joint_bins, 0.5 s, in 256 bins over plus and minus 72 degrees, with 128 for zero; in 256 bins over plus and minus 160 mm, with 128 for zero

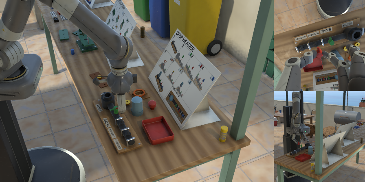R joints 24 27 -3 97 -14 68 -140, 559 -239 136, 0 5 -100, -3 100 5, 13, tips 0 -19 175, 30 94 176, 0 17 177, -30 103 173. Torso joints 780. Base. Camera 584 -1206 942, 3 80 -60, 100 -5 -1

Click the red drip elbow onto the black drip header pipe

131 132 129 129 129 123 119 0 128 128 128 128 128 128 128 128 128 128 128 128 128 128 128 128
